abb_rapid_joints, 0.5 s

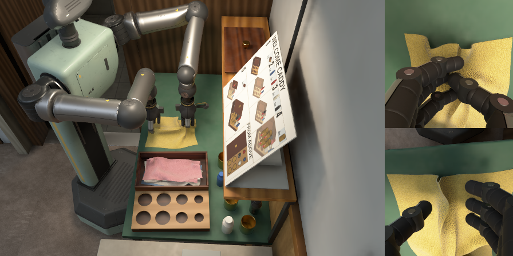R joints 98 -7 -106 114 -71 0 96, 303 90 854, -1 1 -100, -41 91 2, 40, tips 0 -30 145, 23 28 147, 0 28 147, -23 28 147. L joints 106 35 -120 118 -67 2 -72, 442 176 855, -2 2 -100, 46 -89 -3, 0, tips 0 8 142, 23 7 142, 0 -7 149, -23 6 143. Torso joints 701. Base. Camera 908 -696 2065, -28 55 -78, 89 45 0
T_ROB_R: MoveAbsJ [97.6,-7.3,-105.5,114.1,-71.0,0.1,96.4], vmax, fine, tool0;
T_ROB_R: g_MoveTo 40.0;
T_ROB_R: Set_thumb [0.0,-29.7,144.6];
T_ROB_R: Set_index [23.0,27.7,146.7];
T_ROB_R: Set_middle [0.0,28.0,147.0];
T_ROB_R: Set_ring [-23.0,27.8,146.8];
T_ROB_L: MoveAbsJ [105.8,35.1,-120.2,118.4,-67.0,2.3,-72.3], vmax, fine, tool0;
T_ROB_L: g_MoveTo 0.0;
T_ROB_L: Set_thumb [0.0,7.8,141.7];
T_ROB_L: Set_index [23.0,7.0,141.6];
T_ROB_L: Set_middle [0.0,-6.7,148.9];
T_ROB_L: Set_ring [-23.0,6.4,143.0];
Set_torso [701.3];
Set_base [0.0,0.0,0.0];

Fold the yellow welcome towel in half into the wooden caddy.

T_ROB_R: MoveAbsJ [95.6,-7.7,-107.7,112.9,-69.9,-2.0,95.3], vmax, fine, tool0;
T_ROB_R: g_MoveTo 40.1;
T_ROB_R: Set_thumb [0.0,-30.9,144.2];
T_ROB_R: Set_index [23.0,27.8,146.7];
T_ROB_R: Set_middle [0.0,28.6,147.1];
T_ROB_R: Set_ring [-23.0,27.9,146.7];
T_ROB_L: Set_thumb [0.0,-4.3,135.6];
T_ROB_L: Set_index [23.0,6.9,141.6];
T_ROB_L: Set_middle [0.0,11.1,140.8];
T_ROB_L: Set_ring [-23.0,9.8,141.2];
Set_base [0.0,0.1,0.0];
